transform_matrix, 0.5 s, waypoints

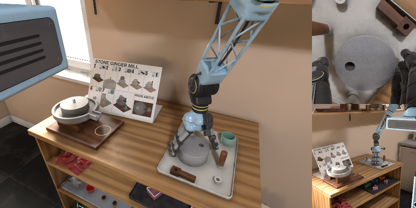R 548 -330 53, -5 -2 -100, -32 95 0, 152, tips 0 -93 176, 30 90 178, 0 91 178, -30 89 181. Camera -44 -301 596, 83 20 -51, 24 -97 2
matrix: -0.944 -0.325 -0.054 0.548 -0.324 0.946 -0.019 -0.330 0.058 0.000 -0.998 0.053; gripper: 0.152; thumb: 0.000 -0.093 0.176; index: 0.030 0.090 0.178; middle: 0.000 0.091 0.178; ring: -0.030 0.089 0.181

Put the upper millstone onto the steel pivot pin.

matrix: -0.944 -0.326 -0.051 0.548 -0.325 0.946 -0.021 -0.330 0.055 -0.003 -0.998 0.048; thumb: 0.000 -0.091 0.176; index: 0.030 0.088 0.178; middle: 0.000 0.089 0.178; ring: -0.030 0.088 0.178
